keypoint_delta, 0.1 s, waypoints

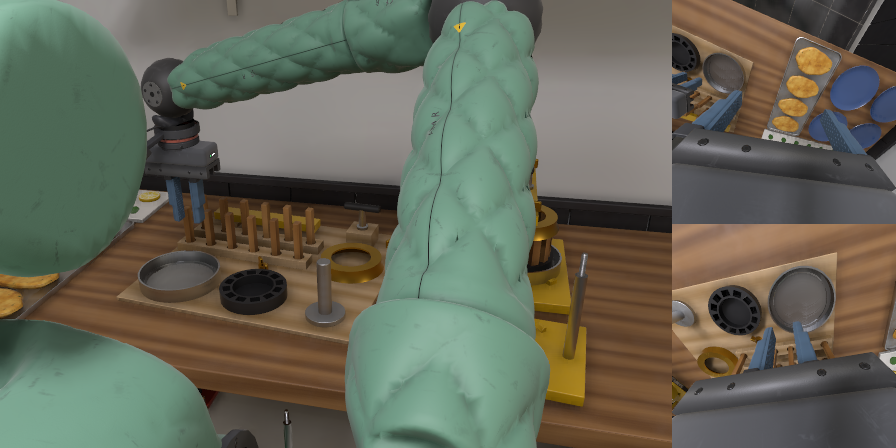R -252 439 966, 1 100 -1, -95 1 30, 26. L -495 269 938, 0 100 0, -99 0 15, 110. Camera 582, -1 43 90, 100 2 0

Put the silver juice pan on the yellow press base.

R430534526498500500499500502 L501499500499501499499501499
